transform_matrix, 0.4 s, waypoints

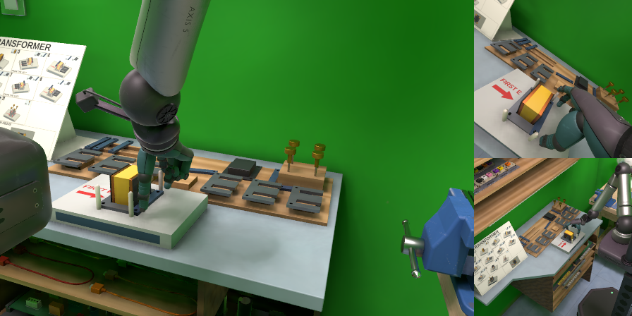R 441 -16 59, 1 16 -99, 99 16 3, 90, tips 15 8 125, 24 129 111, 4 96 126, -10 40 66, -21 39 59. Base. Camera -103 -341 361, 89 29 -34, 33 -94 6
matrix: -0.159 0.987 0.010 0.441 0.975 0.156 0.159 -0.016 0.156 0.035 -0.987 0.059; gripper: 0.090; thumb: 0.015 0.008 0.125; index: 0.024 0.129 0.111; middle: 0.004 0.096 0.126; ring: -0.010 0.040 0.066; little: -0.021 0.039 0.059
base: 0.000 0.000 0.000

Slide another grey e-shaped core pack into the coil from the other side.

matrix: -0.106 0.994 0.007 0.522 0.994 0.106 -0.040 -0.128 -0.040 0.003 -0.999 0.076; gripper: 0.087; thumb: 0.015 0.012 0.124; index: 0.025 0.131 0.110
